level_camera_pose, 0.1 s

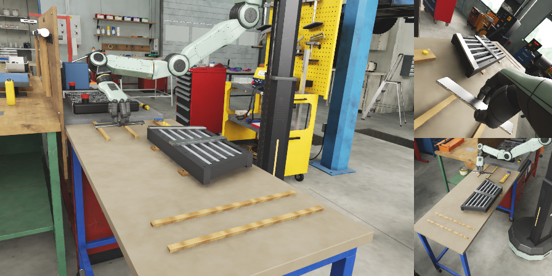R -348 324 1310, 0 100 0, 74 0 -68, 23, tips 20 34 149, 30 77 150, 9 76 150, -13 49 72. Base. Camera 398, 1 28 96, 100 -5 0
R413581577500600500574500432023t500500500i500500500m500500500r500500500 B500500500

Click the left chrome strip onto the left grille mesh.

R419575567500600500574500432008t501517495i499494498m499491496r500501497
